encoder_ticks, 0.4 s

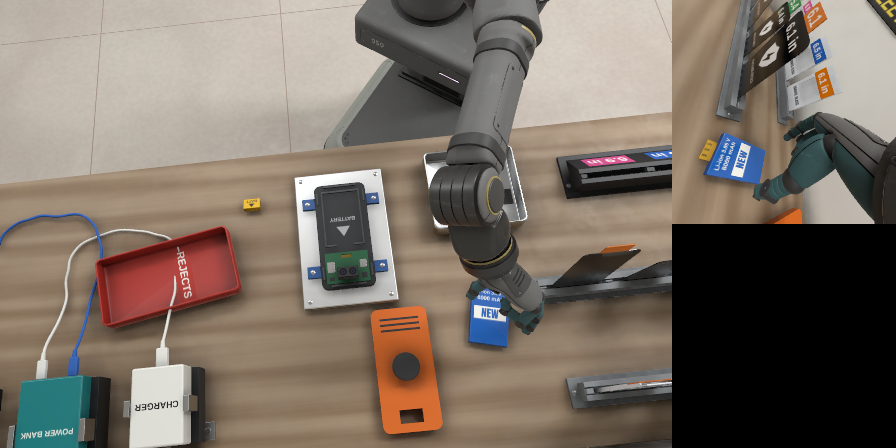R joints 130 -62 123 44 83 69 -84, 564 376 876, 23 0 -97, 4 100 1, 47, tips 13 -1 104, 12 80 105, 5 36 62. Torso joints 413. Camera 781 299 1588, -27 -23 -94, -54 84 -5
3524,1338,3448,2550,2987,2836,1088,47,13,-1,104,12,80,105,5,36,62,413

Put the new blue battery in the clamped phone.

3574,1302,3491,2527,3072,2893,719,47,14,-2,104,12,80,105,5,37,62,413
